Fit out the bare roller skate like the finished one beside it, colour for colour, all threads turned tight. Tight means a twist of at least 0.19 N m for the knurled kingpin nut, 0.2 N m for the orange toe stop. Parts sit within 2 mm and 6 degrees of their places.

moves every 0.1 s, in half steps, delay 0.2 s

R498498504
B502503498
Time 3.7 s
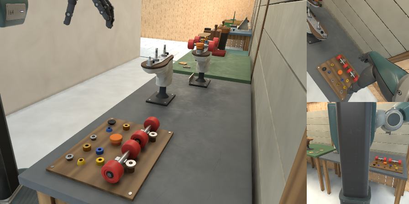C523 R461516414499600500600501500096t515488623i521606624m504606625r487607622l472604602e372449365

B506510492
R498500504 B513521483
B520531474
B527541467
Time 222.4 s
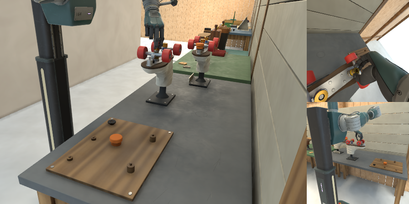C523 R510542492500600500499500400015t514532624i524561625m505562624r490543556l478542551e470466454

R496500503502566501500m501491496e498418585
R496498503500546500500e492426579
R496498503500530500500e494458554
hold
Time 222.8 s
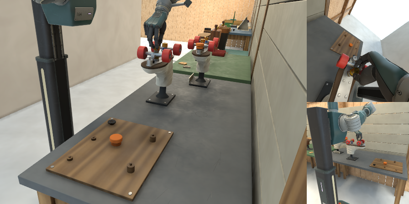C523 R510542492500600500444500417015t515531624i524562625m506562624r490543556l478542551e470453469

hold
Rt503525490
hold
Rt503521492i497488495m500493497
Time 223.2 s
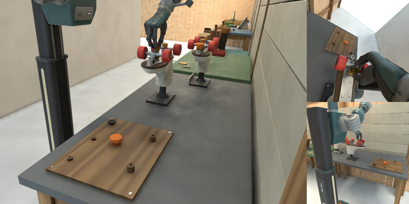C523 R510542492500600500437499422015t515531624i524562625m506562624r490543556l478542551e470451472

R497498501t501509498i499495499m500497499
R497496501500498500500t500499500i500501500m500501500
R497494501500492500500m500501500
R499492502501484498500t500499500i500502500m500502500e498502490
R499494502501454498500t500499500i500502500m500502500e494502477
R497498501500420500500t500496500i500505500m500505500e491508457
R497500501500396500500t500495500i500505500m500506500r500499502l500499501e486512441
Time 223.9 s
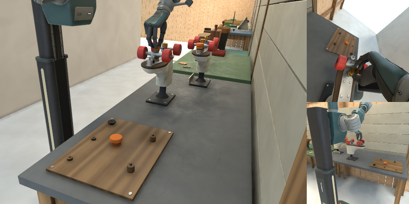C523 R510541492500600500444500417020t515529624i525564625m506564625r490543556l478542551e469451469

R499498502498392499500i499504500m500504500r500498506l501498505e482520427
R499498502499392497500r500498504l500498504e478528418
R501498503499392497500r500498506l501498504e469524418
R499500502498392499500r500499505l501498503
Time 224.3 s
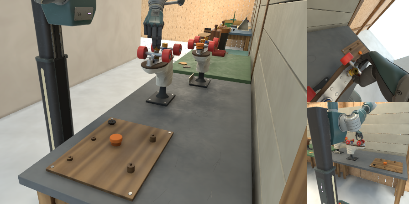C523 R510541491499600500510500401030t515524624i524569625m506570625r490542559l478540554e465454456

R498498504498392499500l501499503
R498498504498392499500e437500422
R499498502501392498500r500500501
R499498502500392500500r500500501l500501501e427512420
